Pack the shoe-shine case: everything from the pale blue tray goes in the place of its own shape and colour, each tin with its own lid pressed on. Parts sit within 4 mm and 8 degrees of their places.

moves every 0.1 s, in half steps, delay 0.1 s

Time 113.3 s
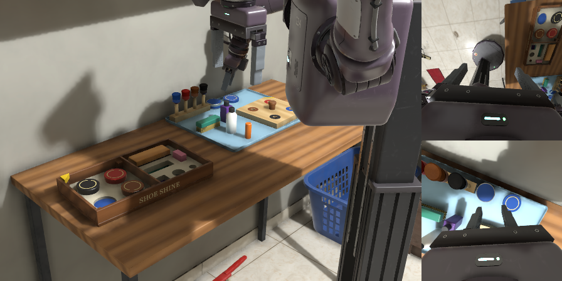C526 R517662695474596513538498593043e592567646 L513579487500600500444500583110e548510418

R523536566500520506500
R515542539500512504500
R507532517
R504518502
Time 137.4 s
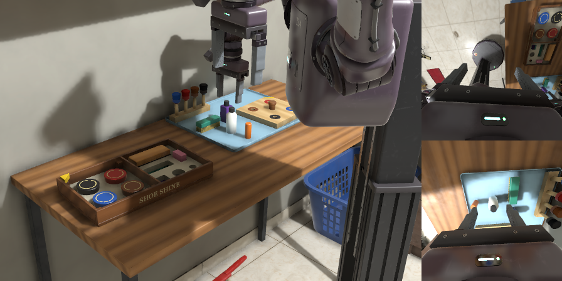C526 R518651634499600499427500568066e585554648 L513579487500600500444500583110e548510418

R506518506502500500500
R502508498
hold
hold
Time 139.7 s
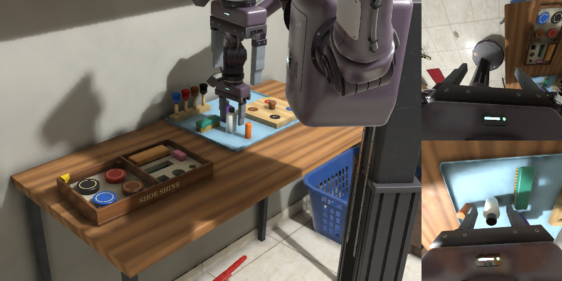C526 R519670636501600500427501569066e576556651 L513579487500600500444500583110e548510418

hold
hold
R502498498502500500496
hold
hold
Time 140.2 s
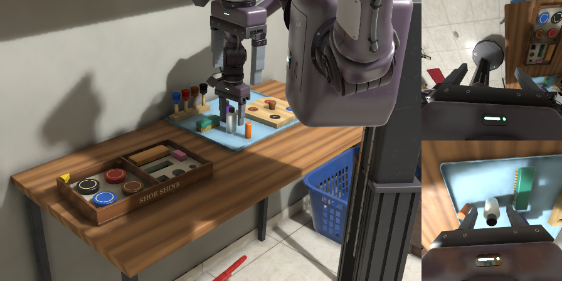C526 R519670636500600500427500569066e576556651 L513579487500600500444500583110e548510418

R502498498500500502496
hold
R502498498500500500496
hold
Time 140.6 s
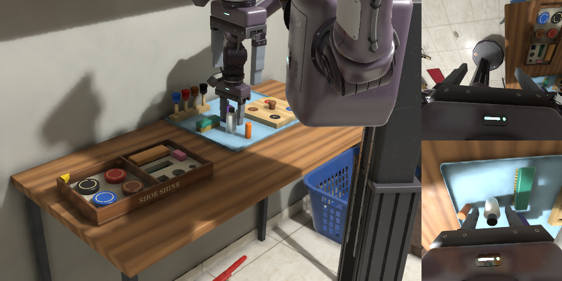C526 R519670636500600500427500569059e577556651 L513579487500600500444500583110e548510418

R502498498500500500496
hold
R502498498500500500496
hold
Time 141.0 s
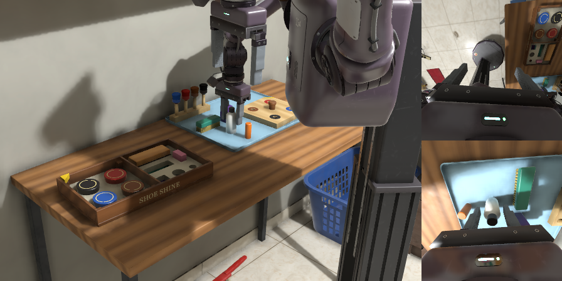C526 R519670636500600500427500569051e577556651 L513579487500600500444500583110e548510418

R500498500500500500496
hold
R502498498500500500496
hold
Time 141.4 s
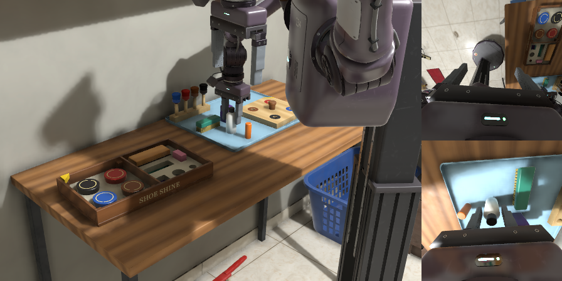C526 R519670636500600500427500569039e576556651 L513579487500600500444500583110e548510418

R502500498500500500496
hold
R502498498500500500496
hold
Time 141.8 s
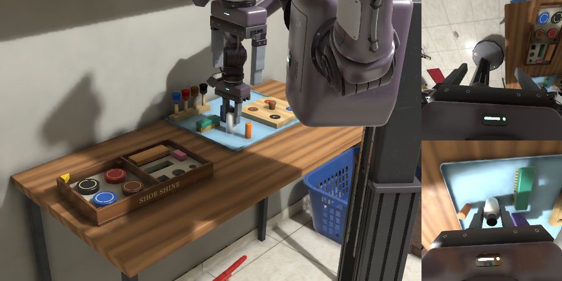C526 R519670636500600500427500569033e576556651 L513579487500600500444500583110e548510418

R502498498500500502496
hold
hold
R502486498
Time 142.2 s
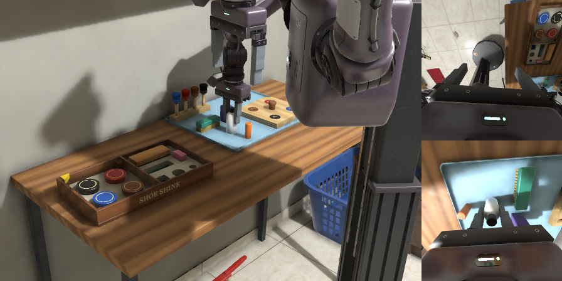C526 R519670636500600500427500569033e577556651 L513579487500600500444500583110e548510418

R500466496
R491458479
R479464454500500498500
R467474429
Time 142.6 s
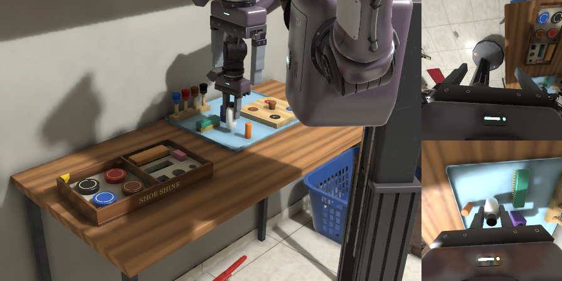C526 R518665634500600500427500569033e579555650 L513579487500600500444500583110e548510418

R458482413
R453484406
R453482404
R455482402
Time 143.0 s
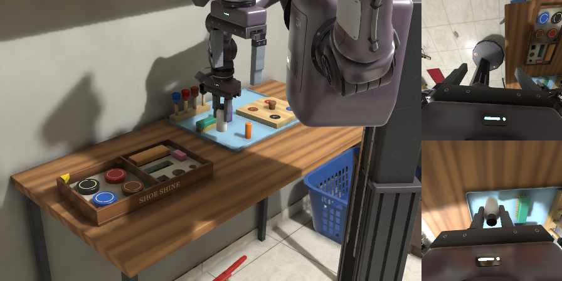C526 R507660614501600500427501569033e559564654 L513579487500600500444500583110e548510418

R455484402
R455484404e383532480
R455484404e382524467
R455484402e381512455
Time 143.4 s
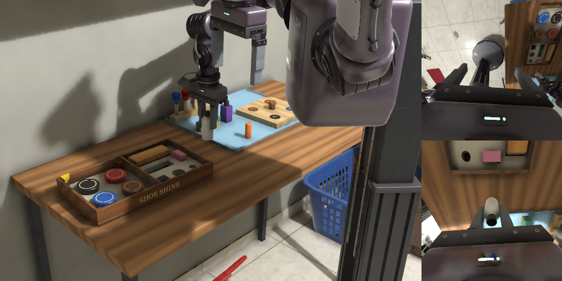C526 R497656592501600500427501569033e534571649 L513579487500600500444500583110e548510418

R455484400e382494445
R455482402498498502500e389476432
R455482404e397460426
R462496419500500500500e417458428
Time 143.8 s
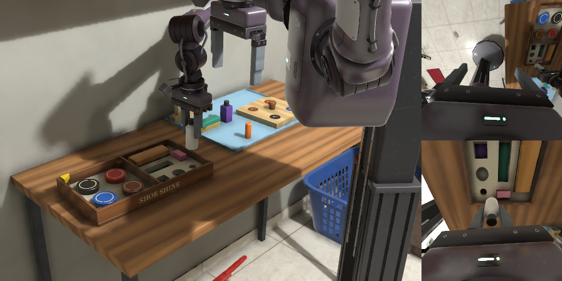C526 R488654573500600500427501568033e515569639 L513579487500600500444500583110e548510418

R472518440e438468437
R485528465e463488455
R495522488e485502481
R502512498e496504496
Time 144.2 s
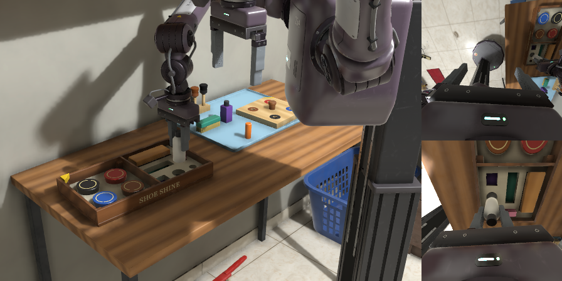C526 R481657559501600500427500568033e500562625 L513579487500600500444500583110e548510417

hold
R502500500
R502500500
hold
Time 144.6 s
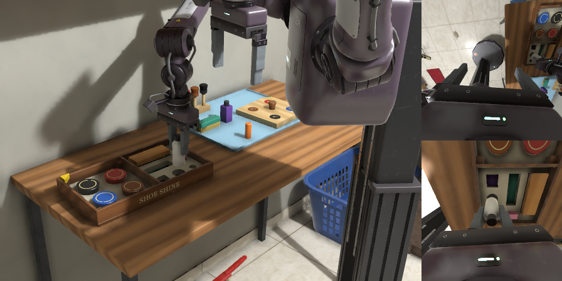C526 R481658559500600500427501568033e500563625 L513579487500600500444500583110e548510417

hold
hold
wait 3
R502500502
hold
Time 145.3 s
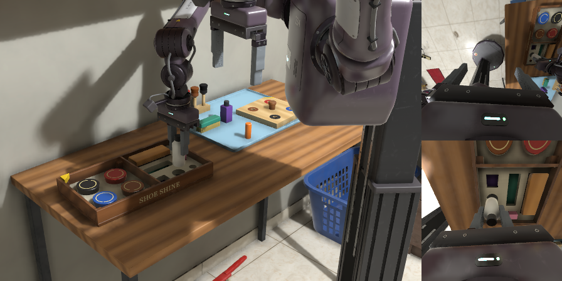C526 R481658559500600500427501568033e500563625 L513579487500600500444500583110e548510417

hold
hold
R502514498
R502528498
R500524498
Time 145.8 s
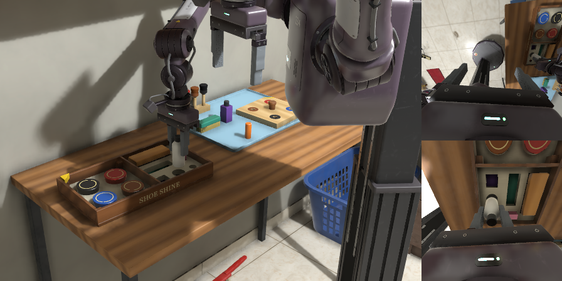C526 R481660559501600500427501568033e500563625 L513579487500600500444500583110e548510417

R502514500
R502506500
hold
hold
